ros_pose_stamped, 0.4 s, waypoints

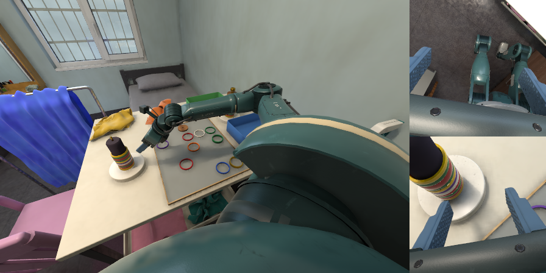R 536 -214 102, 60 38 -71, 54 -84 1, 67. L 351 225 343, 0 0 -100, 0 -100 0, 110. Base. Head -50 41. Camera 84 -64 489, 49 -58 -65, -76 -65 0
right_pose: {position: {x: 0.5363, y: -0.2144, z: 0.1017}, orientation: {x: -0.886, y: -0.260, z: -0.369, w: 0.105}}
right_gripper: {position: 0.0668}
left_pose: {position: {x: 0.3508, y: 0.2249, z: 0.3433}, orientation: {x: 1.000, y: 0.000, z: 0.000, w: 0.000}}
left_gripper: {position: 0.1100}
base: {forward: 0.0000, left: 0.0000, turn_left: 0.000}
head: {pan: -0.867, tilt: 0.711}

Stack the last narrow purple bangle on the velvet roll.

right_pose: {position: {x: 0.5493, y: -0.3078, z: 0.0541}, orientation: {x: -0.922, y: -0.042, z: -0.384, w: 0.012}}
left_pose: {position: {x: 0.3506, y: 0.2249, z: 0.3434}, orientation: {x: 1.000, y: 0.000, z: 0.000, w: 0.000}}
base: {forward: 0.0000, left: 0.0002, turn_left: 0.000}
